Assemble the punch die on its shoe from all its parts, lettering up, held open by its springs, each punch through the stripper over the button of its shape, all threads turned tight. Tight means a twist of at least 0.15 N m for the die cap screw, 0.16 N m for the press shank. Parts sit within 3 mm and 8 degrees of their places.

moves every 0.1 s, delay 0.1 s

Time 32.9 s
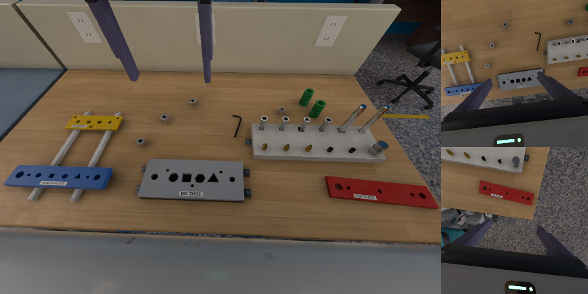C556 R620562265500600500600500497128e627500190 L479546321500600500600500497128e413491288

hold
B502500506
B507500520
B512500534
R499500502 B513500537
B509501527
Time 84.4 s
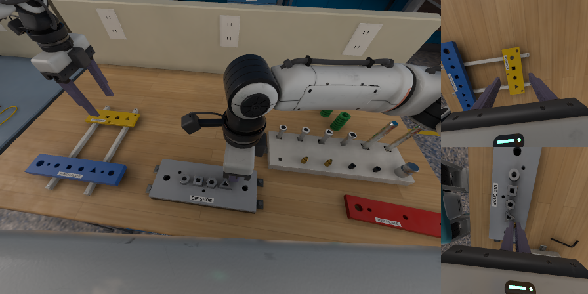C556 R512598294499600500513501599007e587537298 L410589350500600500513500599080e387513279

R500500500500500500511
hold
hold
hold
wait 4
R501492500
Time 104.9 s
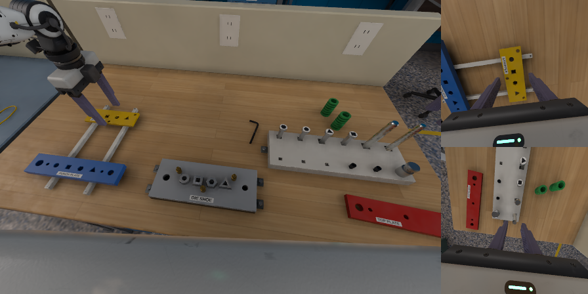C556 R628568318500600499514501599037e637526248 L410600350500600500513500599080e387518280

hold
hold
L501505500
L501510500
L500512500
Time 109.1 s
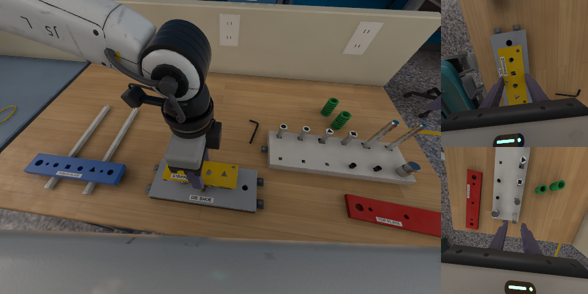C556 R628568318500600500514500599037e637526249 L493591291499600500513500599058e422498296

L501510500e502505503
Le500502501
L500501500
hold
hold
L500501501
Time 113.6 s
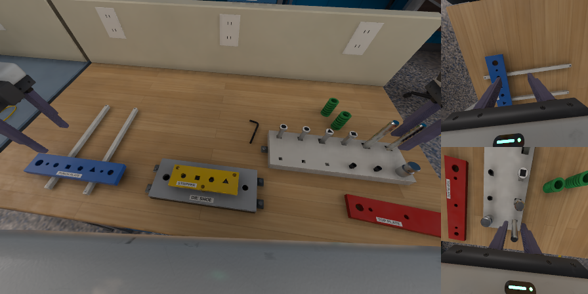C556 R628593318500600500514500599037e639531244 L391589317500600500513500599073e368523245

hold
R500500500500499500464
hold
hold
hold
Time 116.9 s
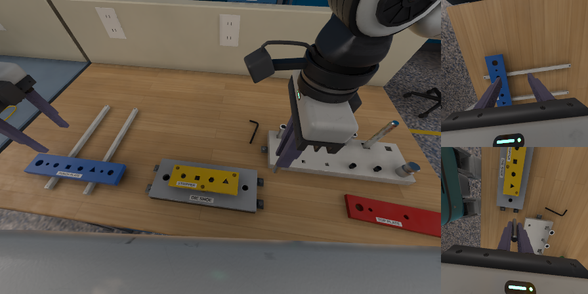C556 R529574290502600500513500599014e600516291 L391589317500600500513500599073e368523245

R473522493e475506513
R488526498e491511506
R496521500
R498512500
R499505500
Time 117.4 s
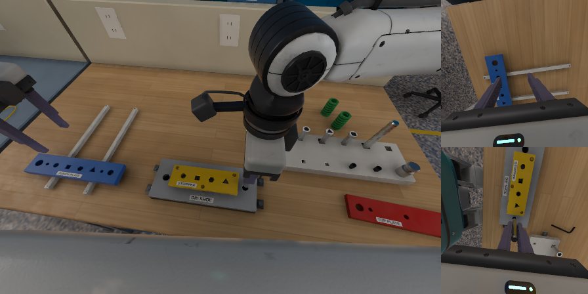C556 R519586288501600499513500599014e593520295 L391589317500600500513500599073e368523245

R500501500
hold
hold
R500501500
R501504500
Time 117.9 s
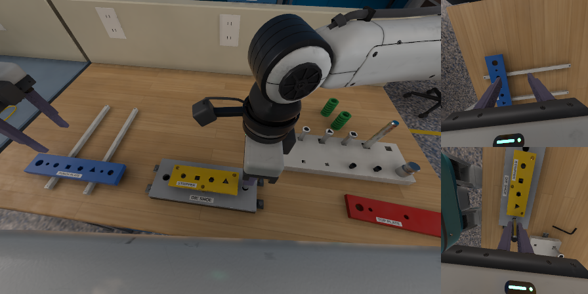C556 R519587288500600500513500599014e594520295 L391589317500600500513500599073e368523245

R501507500
R501509500
R500512500
R501515500
R501521500
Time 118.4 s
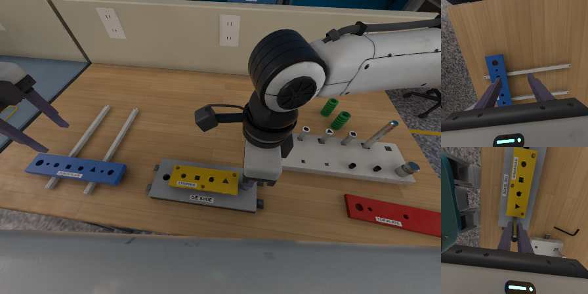C556 R519590288500600500513500599014e594522295 L391589317500600500513500599073e368523246

R501524500
R501521500
hold
hold
R501506500
R501499500
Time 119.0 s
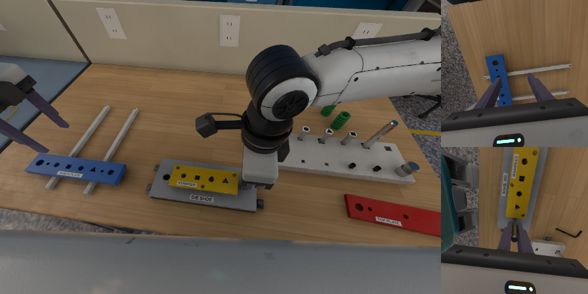C556 R519593288500600500513500599014e594524296 L391589317500600500513500599073e368523246

R501498500
R501497500
hold
hold
R500499500500500500500
hold
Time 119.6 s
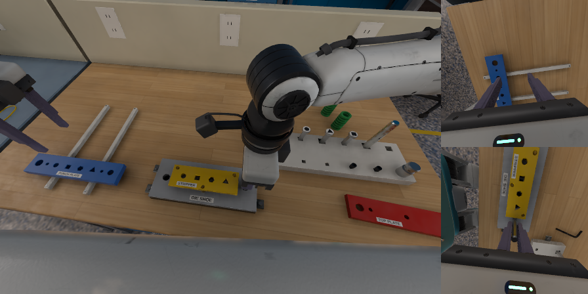C556 R519593288500600500513500599014e594524295 L391588317500600500513500599073e368523245

hold
hold
R500500500500500500515
hold
hold
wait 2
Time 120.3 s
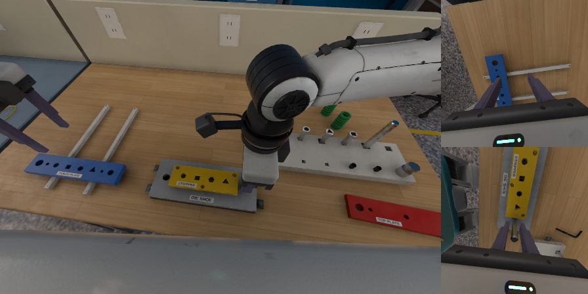C556 R519593288500600500513500599029e594524295 L391589317500600500513500599073e368523245

hold
R501492500
R501482500
R501468500
R501458500
R504457501
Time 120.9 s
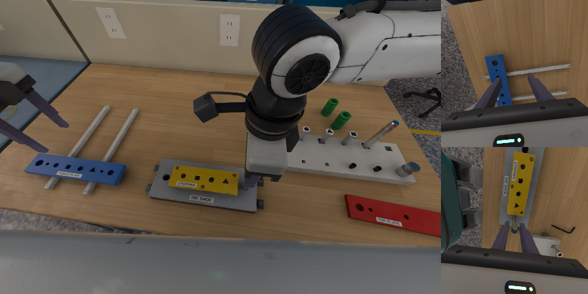C556 R519579288500600500513500599029e594517294 L391589317500600500513500599073e368523245

R511464503500500499507
R526477509
R540489515
R550494518
R555495519e544508468
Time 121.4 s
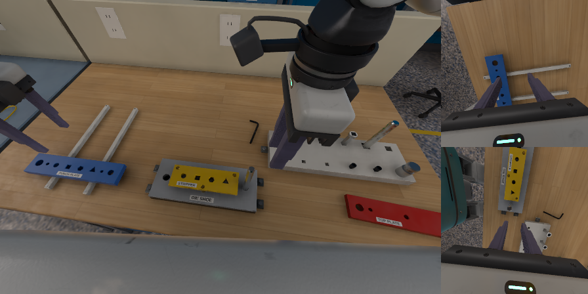C556 R536568294500600500513500599036e609515285 L391589317500600500513500599073e368523245

R557495519e541508465
R557495520e536509465
R557497520e530508466
R557500520
R557502520
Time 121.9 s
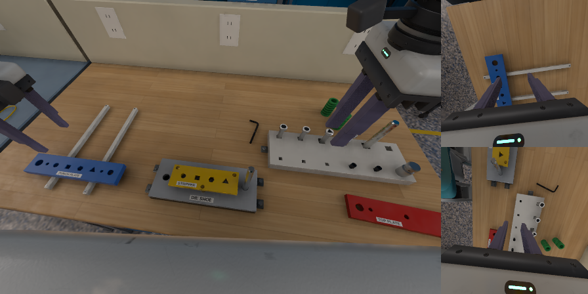C556 R564565303500600500513500599036e626519269 L391588317500600500513500599073e368523245

R558504520
R557505521
R557506521
R555507520
R552508519
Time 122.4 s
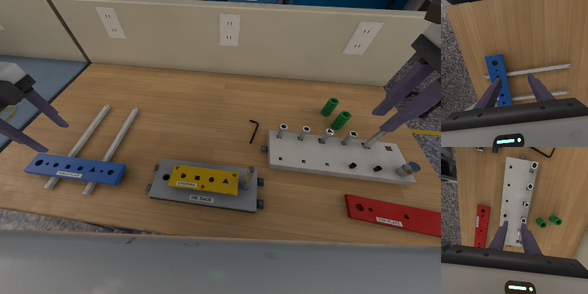C556 R599568316500600499513501599036e635525254 L391588317500600500513500599073e368523245

R540513515
R527519511e502502495
R513527506e502503495
R503532503
R500535501500501500500
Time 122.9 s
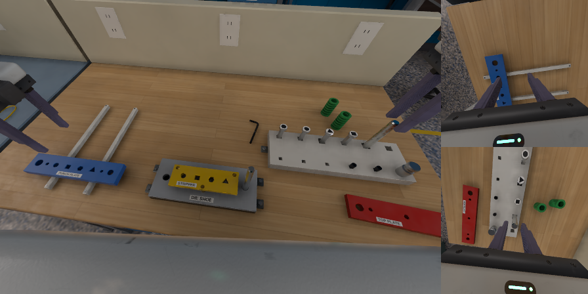C556 R612578320500600499513500599036e636526252 L391588317500600500513500599073e368522245

R500533500
R500527500
R500518501
R499509501
hold
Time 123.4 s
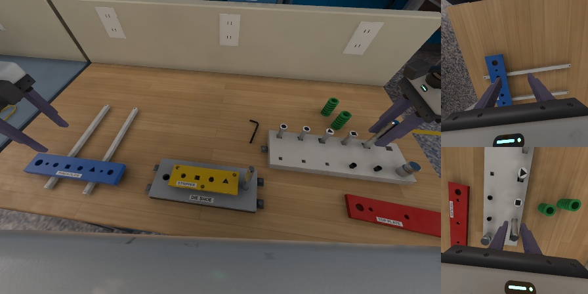C556 R612593320500600499514501599036e637530250 L391588317500600500513500599073e368522245

hold
hold
R500499500500499500464
R500500499
hold
hold
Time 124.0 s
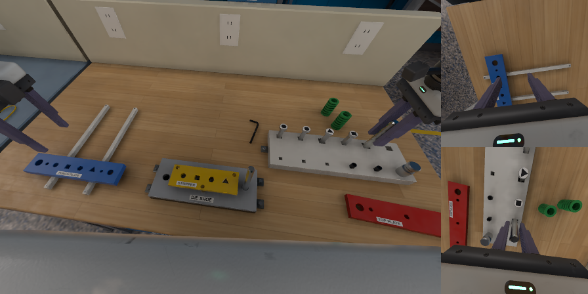C556 R612593320500600500513500599019e637530250 L391588317500600500513500599073e368522245

hold
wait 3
R500489500
R499477500
R492466499
R484460497
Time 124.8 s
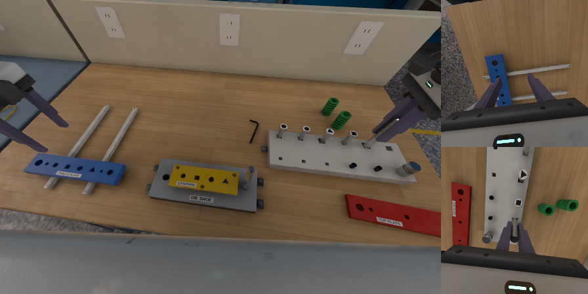C556 R611586320500600499513501599018e636529251 L391588317500600500513500599073e368522245

R469463495
R456472493e493490516
R447483491e491490519
R442492490e489493522
R440499489e486496526
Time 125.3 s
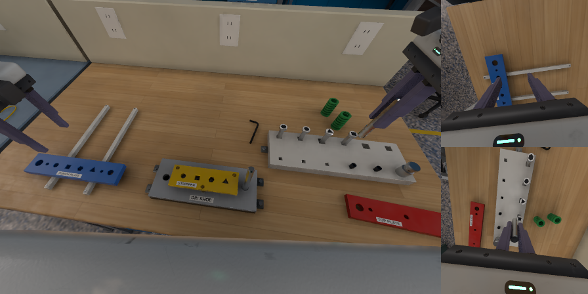C556 R590571316501600500513500599018e632524260 L391588317500600500513500599073e368522245

R439502490e483497529
R439503490e479495531
R440502490
R440502489
R439502489
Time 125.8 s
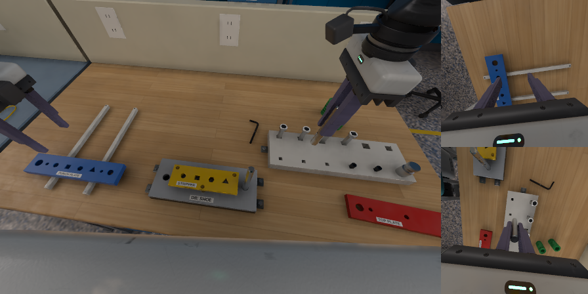C556 R556573310501600500513500599018e618521278 L391588317500600500513500599073e368522245

R440502490
R440502490e456493531
R440502490e454490527
R440501490
R440501490
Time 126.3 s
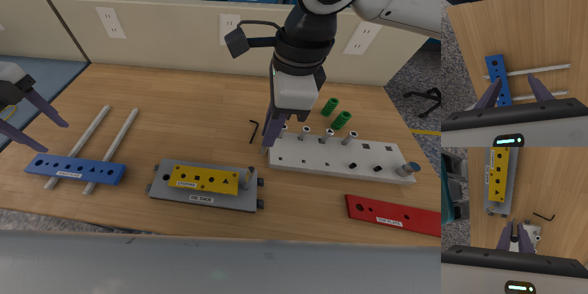C556 R526574305501600499513501599018e599518292 L391588317500600500513500599073e368522245

R440502490
R440502490
R440502490
R440502490e442494501
R442502491
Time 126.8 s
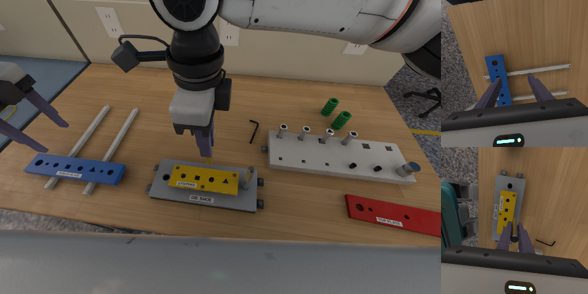C556 R489576298501600499513501599018e560516300 L391588317500600500513500599073e368523245

R448503492
R458507494
R475516497
R490523500
R498520501
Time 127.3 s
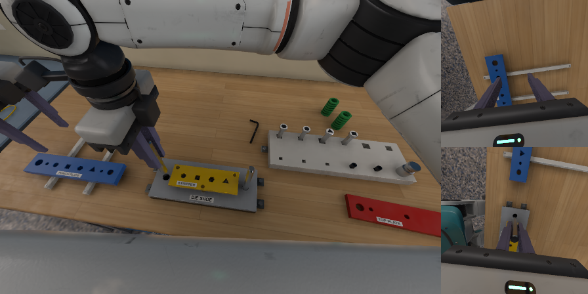C556 R468580294501600499513501599018e542517298 L391588317500600500513500599073e368522245

R500512500
hold
hold
hold
hold
R500502501
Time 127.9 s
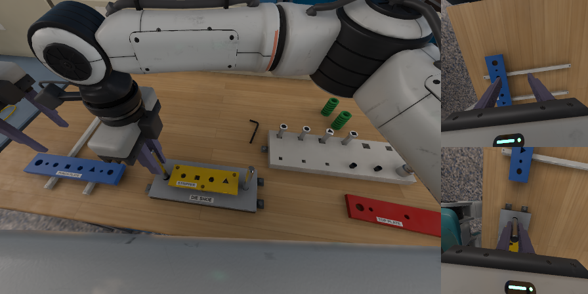C556 R467586294500600499513501599018e542521298 L391588317500600500513500599073e368522245

R500504501
R500506501
R500508500
R500512500
R500515500
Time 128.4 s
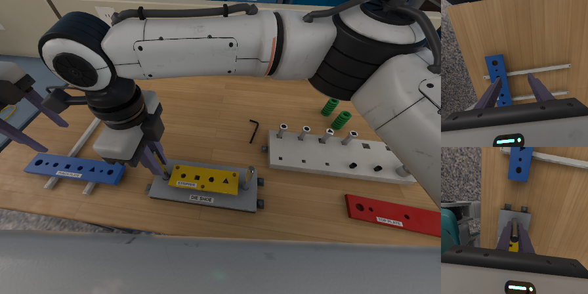C556 R467589295500600499513500599018e542522298 L391588317500600500513500599073e368522245

R500521500
R500524500e501510501
R500521500e499506500
hold
hold
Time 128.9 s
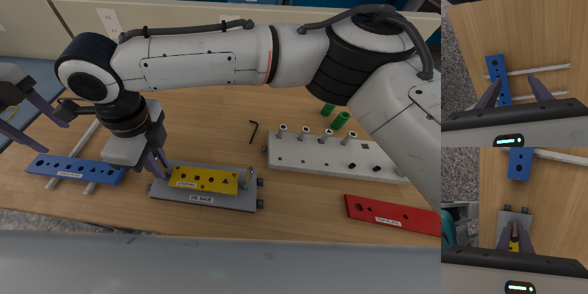C556 R467592295500600500513500599018e541523299 L391588317500600500513500599073e367523246

hold
R500506500
R500499500
R500498500
R500497500
